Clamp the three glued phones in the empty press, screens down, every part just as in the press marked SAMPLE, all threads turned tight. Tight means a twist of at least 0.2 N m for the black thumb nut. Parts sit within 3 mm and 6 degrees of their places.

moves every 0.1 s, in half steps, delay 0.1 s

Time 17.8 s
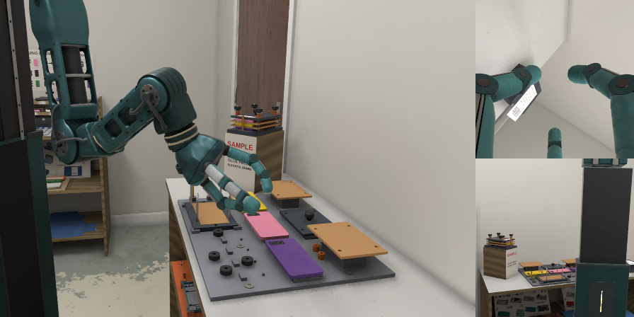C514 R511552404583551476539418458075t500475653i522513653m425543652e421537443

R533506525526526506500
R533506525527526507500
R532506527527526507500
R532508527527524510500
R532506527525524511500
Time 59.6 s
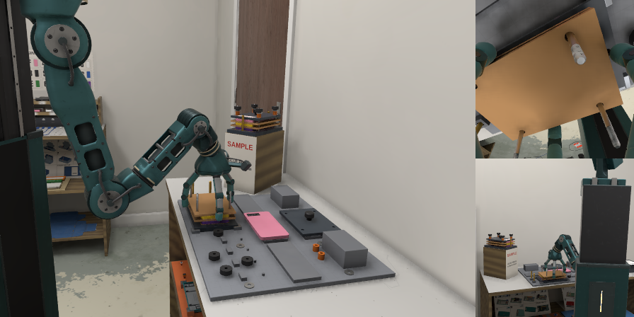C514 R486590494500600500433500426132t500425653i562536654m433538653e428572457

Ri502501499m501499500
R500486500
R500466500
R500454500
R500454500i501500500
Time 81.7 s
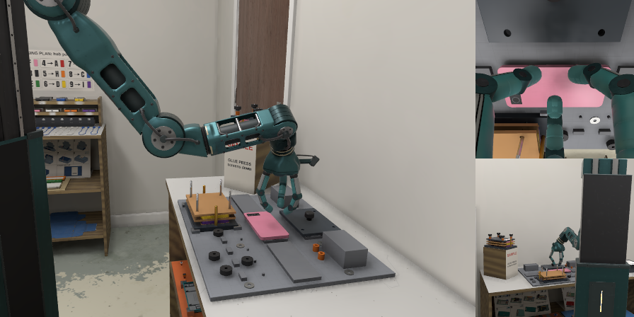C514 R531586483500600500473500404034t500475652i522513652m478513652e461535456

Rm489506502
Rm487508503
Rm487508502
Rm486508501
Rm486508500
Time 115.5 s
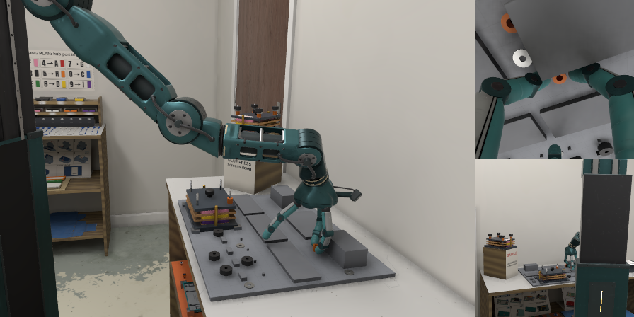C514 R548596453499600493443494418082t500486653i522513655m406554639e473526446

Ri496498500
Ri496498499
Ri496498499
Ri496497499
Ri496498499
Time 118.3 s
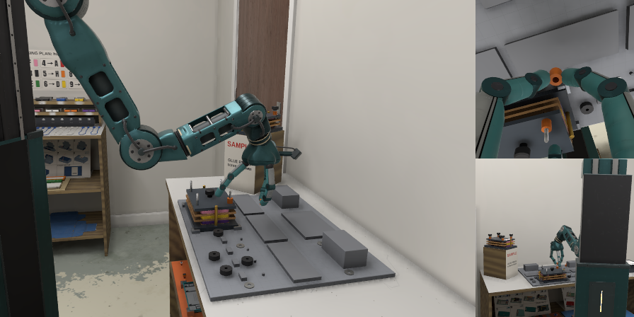C514 R516580487501600493449495414076t500486653i515508654m406554639e447544459

R428470577500494500500
R428470577500494500500
R429470576501494502500
R433474571501494502500
R449492552
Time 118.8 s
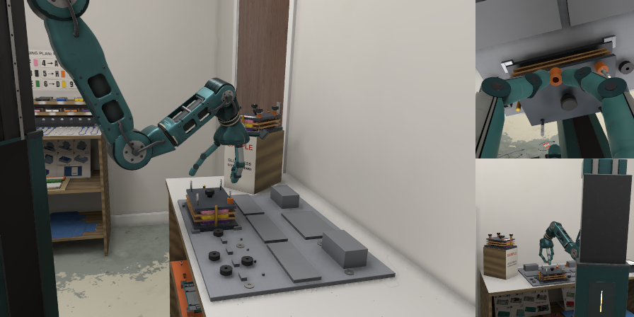C514 R497572508501600493454494411076t500486653i515508654m406554639e439546466

R469508532
R486510515
hold
hold
R500500500
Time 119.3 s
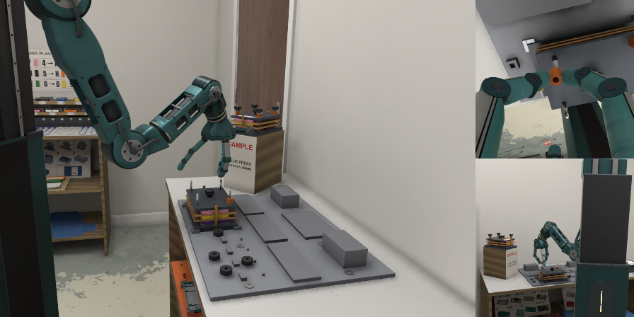C514 R489572516501600493455494411076t500486653i515508654m406554639e436546468

R500500500503498500500
R502502496511498502500
R504504492518498502500
R503502493516500501500
hold
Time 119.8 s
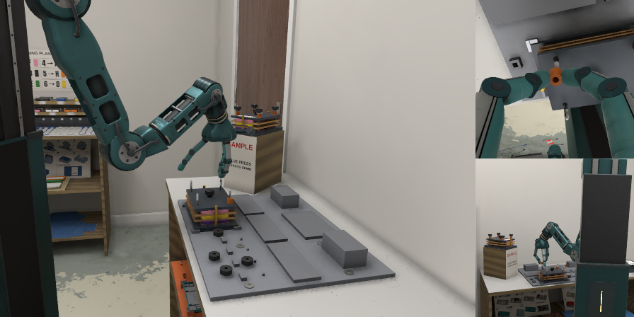C514 R490572515500600500456500410076t500486653i515508654m406554639e435547466

R500500500
hold
hold
hold
R500506497
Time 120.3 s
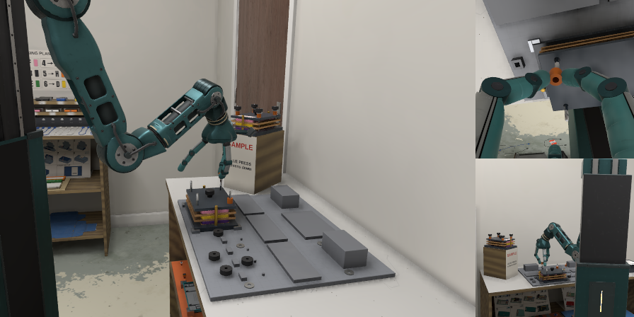C514 R490573515500600503456503410076t500486653i515508654m406554639e434547465

R500510497
R500512500
R500510500
R500506500
hold
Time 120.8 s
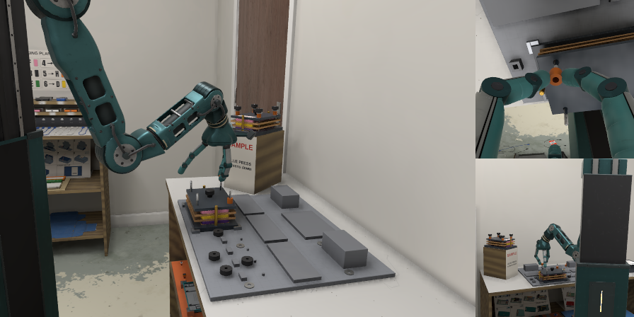C514 R490575515500600503456503410076t500486653i515508654m406554639e433548464

R500500500
hold
R500502500t500501500
R500514500
R500528500t500501499
R500534500t500502498
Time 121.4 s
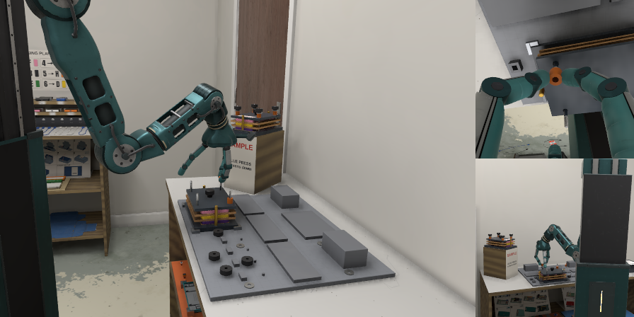C514 R490576515500600503456503410077t500485653i514508654m406554639e433548464

R500532500t500503498
R499518498t500504498
R499506498
R500500500
hold
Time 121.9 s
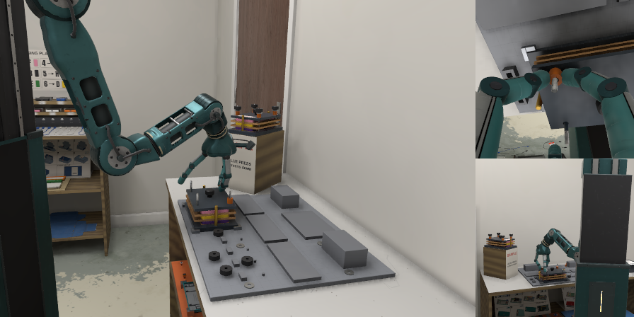C514 R490582515500600503456503410076t500486652i514508654m406554639e431549462

Rt500494500i504502500m505497504
Rt500496499m508495506
Rt500496499
Rt500496500i504502500m508495506
Rt500498501i504502499m508495505
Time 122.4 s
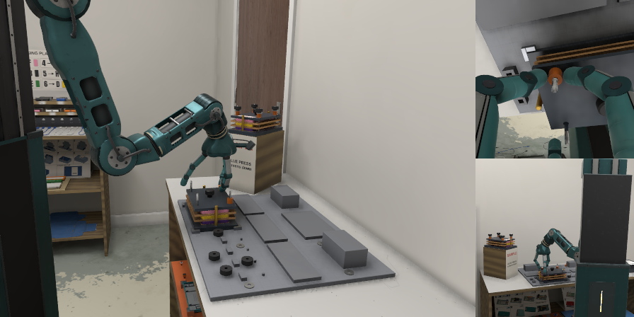C514 R490582515500600503456503410076t500481651i517510653m413550644e431549462

Rm508495505
Ri505503500m508495505
Ri505503501m507496504
Rt500499500i504502500
hold
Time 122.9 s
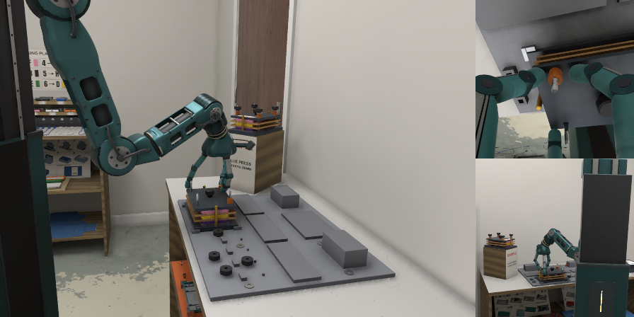C514 R490582515500600503456503410073t500480652i524514653m425543652e431549462

hold
hold
R505476496
R513452491
R537438476497504500500
R562436460496506501500
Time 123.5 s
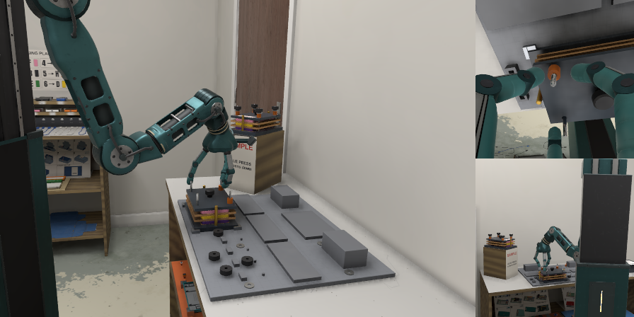C514 R491577514500600503456503410074t500479652i525514653m426543652e433548463

R577438449496506501500
R582444446497506500500
R583446445497508500500
R583444445497508500500
R583444445496508501500
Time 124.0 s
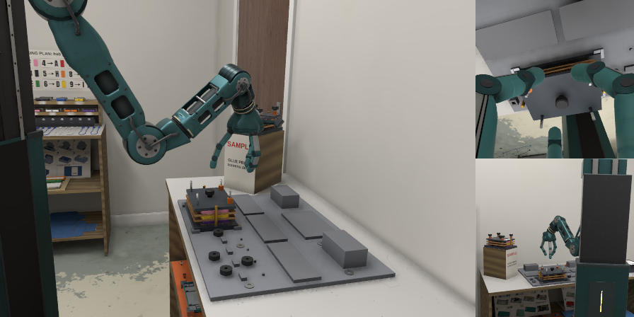C514 R510562501500600501451501413074t500479652i525514653m426543652e450541465

R583444445496506501500
R583444445497506500500
R583444445497508500500
R582444443497508500500
R583444445496508498500
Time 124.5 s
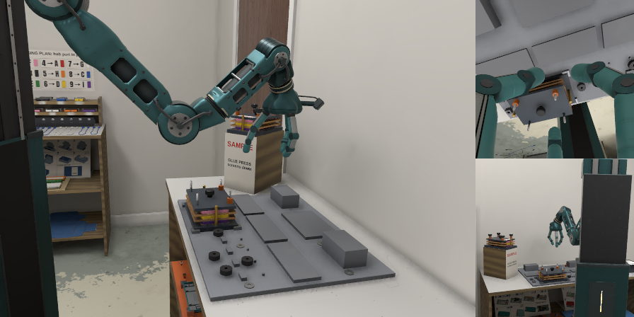C514 R532547486499600498445498416074t500479652i525514653m426543652e470527462

R583444445496508498500
R583444445496506498500
R583444445497506500500
R583444445497508500500
R582446446496508498500
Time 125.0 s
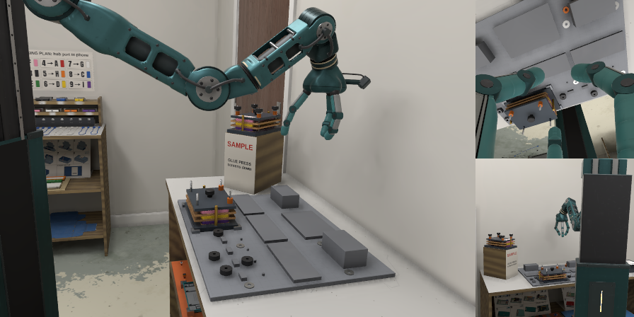C514 R554532471499600495440495420074t500479652i525514653m426543652e487507455

R577452449498506497500
R558472461498504497500
R537494476499504498500
R519504489499502498500
hold
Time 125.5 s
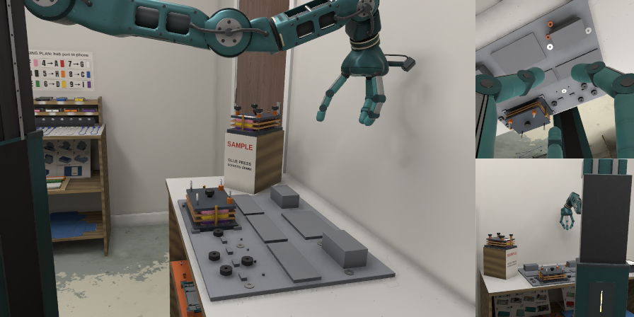C514 R570523460498600493436494424074t500479652i525514653m426542652e496480450

hold
hold
hold
R500506500
R500514500e500516500
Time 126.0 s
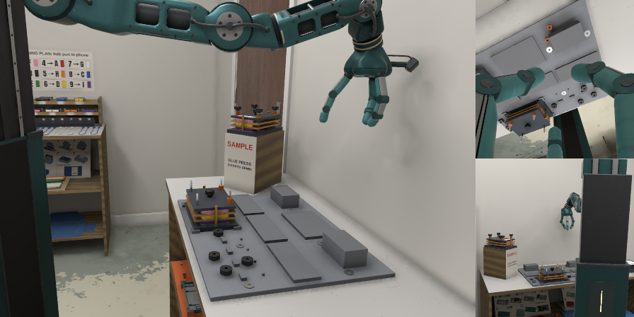C514 R571523459499600493436494424074t500479652i525514653m426542652e496479450

R500526500e500528500
R500534500e500536500
R500540500e500540500
R500550500e498548501
R500556500e498552501
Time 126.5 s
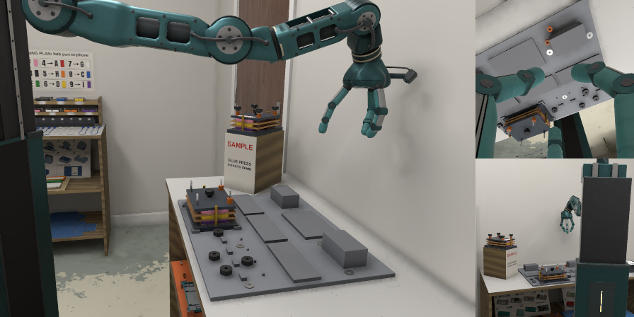C514 R571531459499600493436494424074t500479652i525514653m426542652e496487450

R500554500e498552501
R500550500e500550500
R500546500e500546500
R500544500e500544500
R500544500e500544500
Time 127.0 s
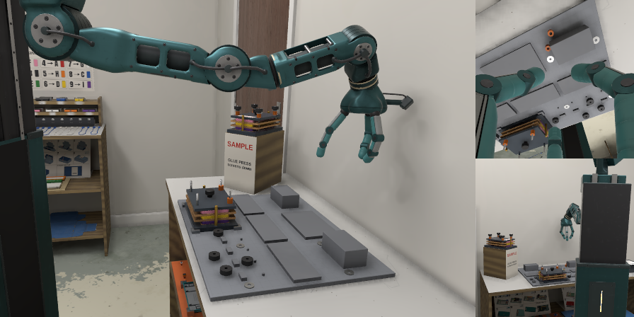C514 R571545459499600493436494424074t500479652i525514653m426542652e496500450

R500542500e500544500
R500546500e500546500
R500542500e500544500
R500542500e500544500
R500542500e500544500
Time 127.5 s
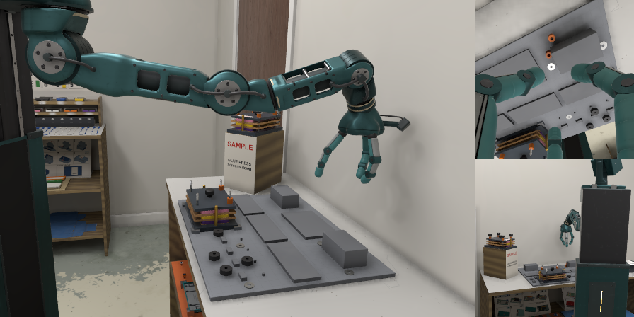C514 R571557459499600493436494424074t500479652i525514653m426542652e496512450

R500544500e500546500
R500546500e500546500
R500548500e500548500
R500546500e500548500
R500546500e500546500
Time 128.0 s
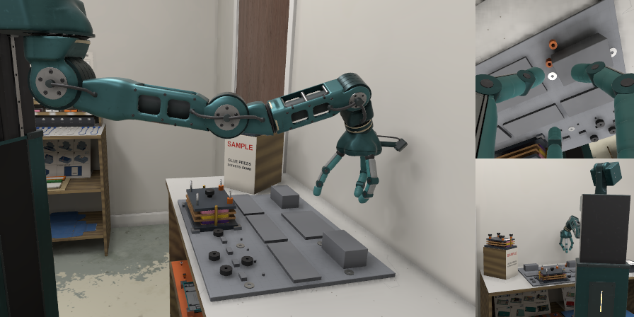C514 R571569459499600493436494424074t500479652i525514653m426542652e496524450

R500546500e500546500
R500546500e500546500
R500540500e500544500
R500532500e500538500
R500522500e500526500
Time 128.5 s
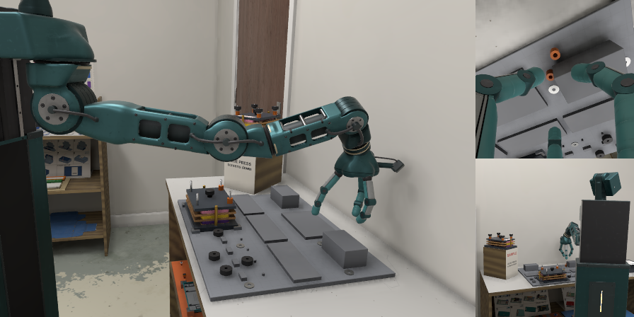C514 R571581459499600493436494424074t500479652i525514653m426542652e496536450

R500512500
hold
hold
hold
hold
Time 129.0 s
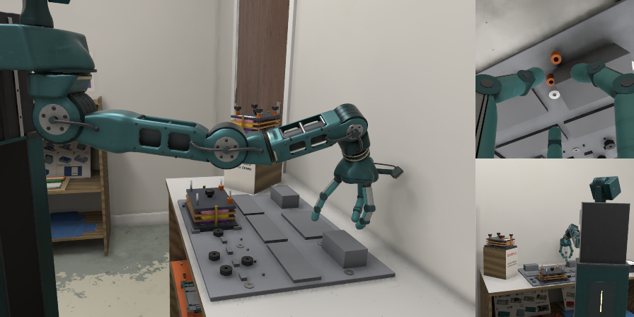C514 R572583459499600493436494424074t500479652i525514653m426542652e496539450

hold
Rt500507500i497498500
hold
hold
hold
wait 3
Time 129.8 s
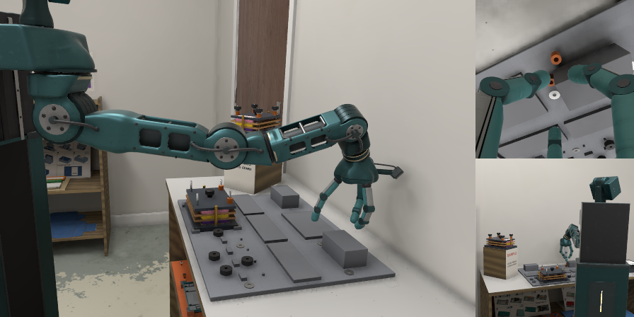C514 R572584459499600493436494424067t500485652i522513653m426542652e496539450

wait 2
R499518498
R496538495
R496550495
R499548498
R500540500
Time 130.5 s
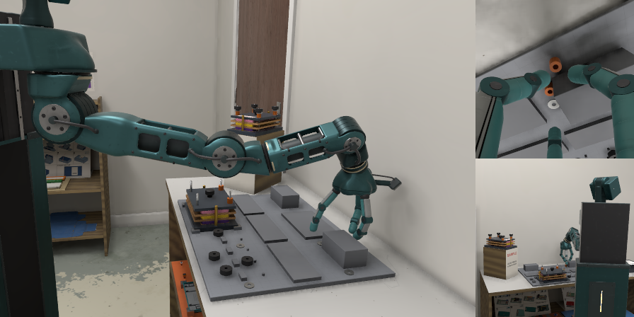C514 R571591459499600493436494424067t500485652i522513653m426542652e495544449

R500530500
R500514500
R500504500
R500500500
hold
Ri498499500
hold
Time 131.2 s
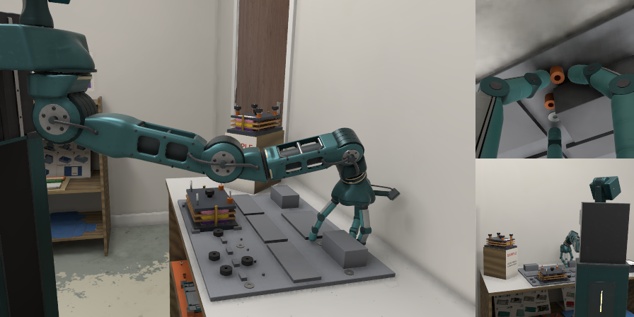C514 R571596459499600493436494424066t500485652i521512653m426542652e495546449

hold
Ri498499500
Ri498499500
Ri498499500
Ri498499500
Ri498499500
Ri498499500
Ri498499500
Ri498499500
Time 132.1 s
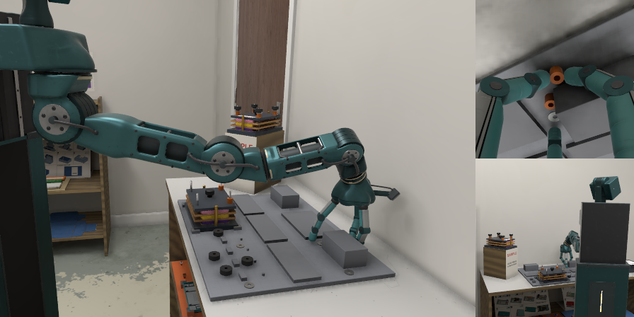C514 R571596459499600493436494424063t500485652i517510653m426542652e495546449

Ri498499500
Rt500501500i498499500
Rt500503500i498499500
Rt500504500i498499500
hold
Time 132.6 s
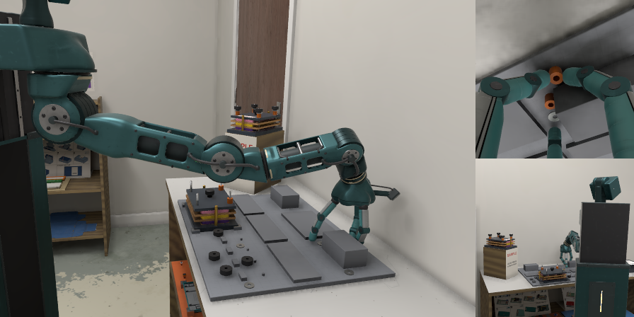C514 R571596459499600493436494424062t500486652i516509653m426542652e495546449

Ri498499500
Rt500501499
Rt500499499
Rt500498499
hold
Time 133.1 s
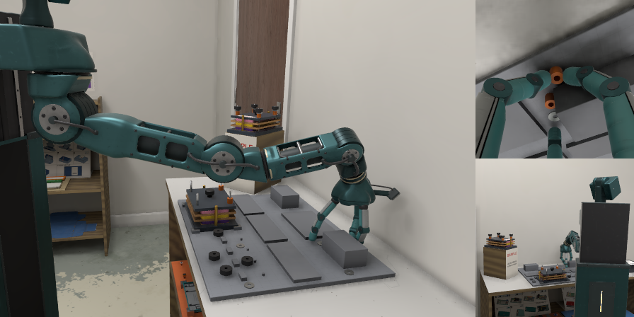C514 R571596459499600493436494424062t500486653i516509654m426542652e495546449

Rt500501500
hold
Rt500504500i498499500
hold
hold
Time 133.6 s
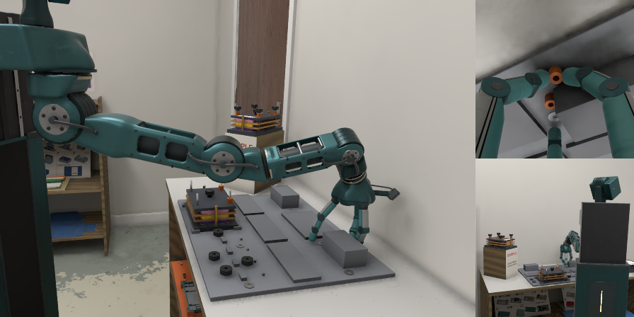C514 R571596459499600493436494424062t500486653i516509654m426542652e495546449

hold
hold
R500496500
R500488500e500488500
R500476500e500476500
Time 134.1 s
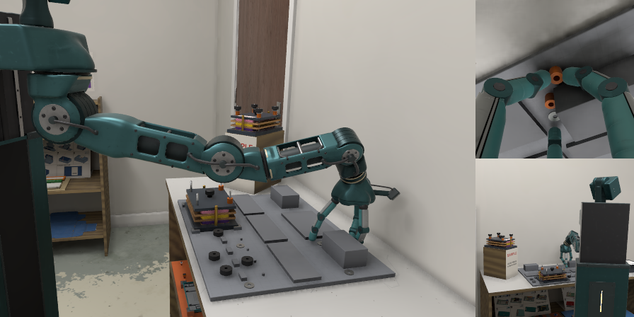C514 R571596459499600493436494424061t500487653i516509655m426542652e495546449

R500466500e499464498
R500458500e500458500
R500450500e502456499
R500450500e502458499
R500456500e500460500
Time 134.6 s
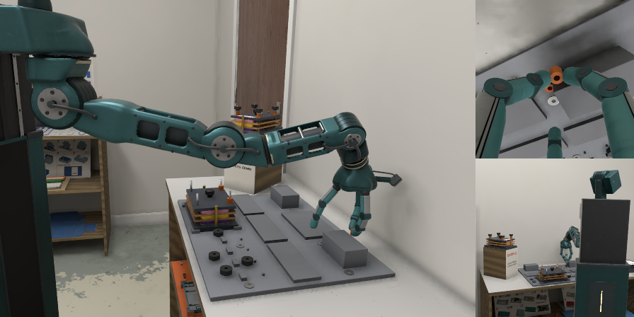C514 R571586459499600493436494424061t500487653i516509655m426542652e495537449

R500458500e500460500
R500464500e499464498
R500466500e499466498
R500466500e499466498
R500466500e499466498
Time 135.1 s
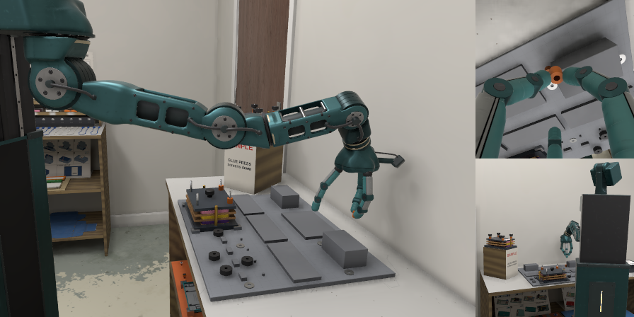C514 R571576459499600493436494424061t500487653i516509655m426542652e495527449

R500466500e499466498
R500466500e499466498
R500468500e499466498
R500466500e499466498
R500468500e499468498
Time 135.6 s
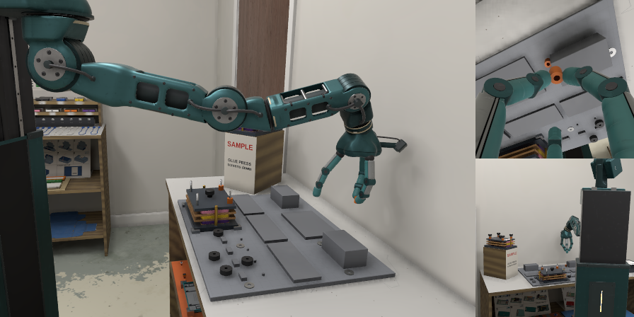C514 R571567459499600493436494424061t500487653i516509655m426542652e495518449

R500468500e499468498
R500466500e499466498
R500466500e499466498
R500466500e499466498
R500466500e499466498
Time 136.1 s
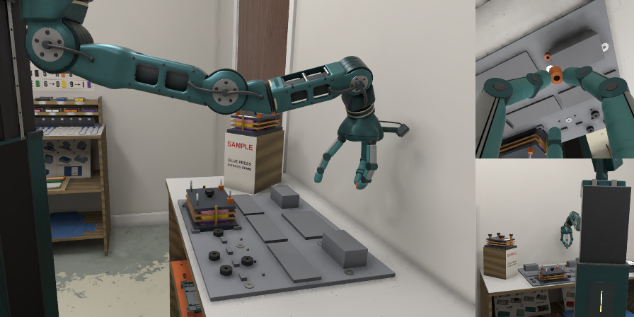C514 R571558459499600493436494424061t500487653i516509655m426542652e495509449

R500464500e499466498
R500466500e499466498
R500464500e499466498
R498466501e499468498
R500464500e499466498
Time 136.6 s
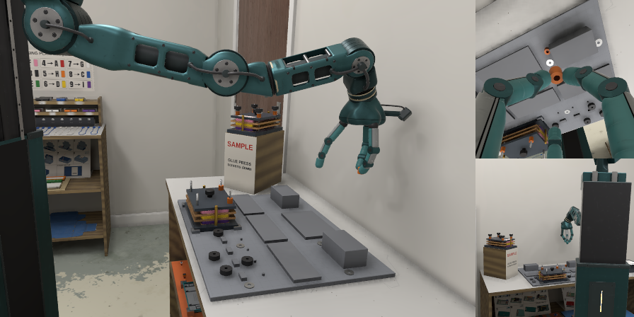C514 R571549459499600493436494424061t500487653i516509655m426542652e495500449

R500468500e499466498
R500468500e499466498
R500466500e499466498
R500468500e499468498
R500476500e499470498
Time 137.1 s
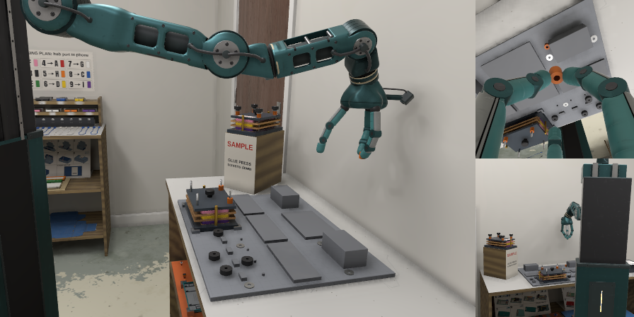C514 R571540459499600493436494424061t500487653i516509655m426542652e495491449

R500488500e497480500
Re498490497
R500500500
hold
hold
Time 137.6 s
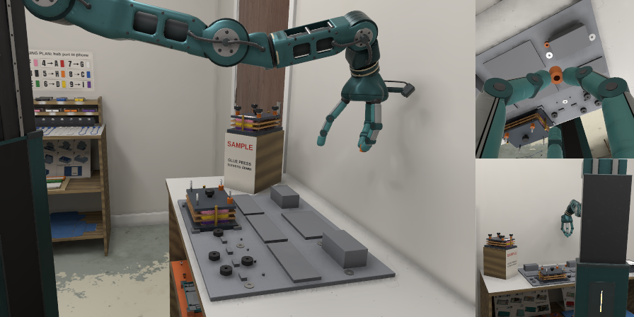C514 R571537459499600493436494424061t500487653i516509655m426542652e495487449

R477506506
R452514512500498500500
R427526518500494500500
R414528521500492500500
R400532523501492502500
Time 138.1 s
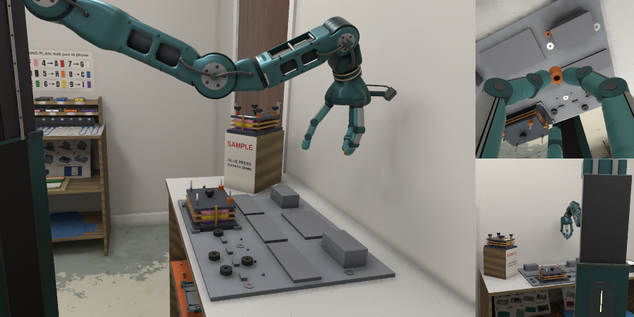C514 R560540461500600493438495422061t500487653i516509655m426542652e489503450

R394534525500494503500
R393536526500494503500
R394536527500492503500
R393536526500492503500
R393536526500492503500
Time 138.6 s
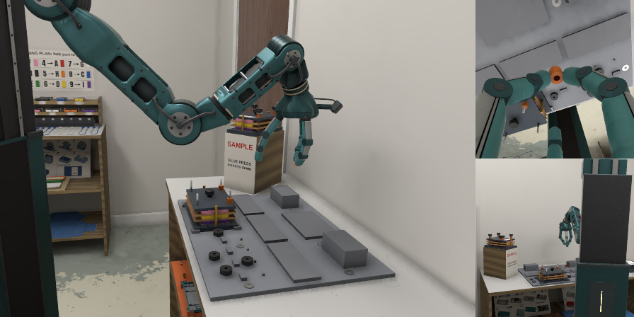C514 R533549468501600493443495418061t500487653i516509655m426542652e471528453

R393536526500492503500
R394536527501492502500
R394536527501492502500
R393534526500492503500
R393534526500492503500
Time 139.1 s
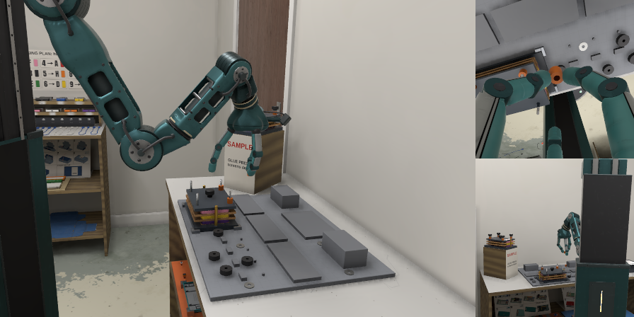C514 R506559475502600493449495414061t500487653i516509655m426542652e450543455

R396536526500492503500
R397536525501492502500
R403534523501494502500
R426534517500496500500
R454534511498496501500
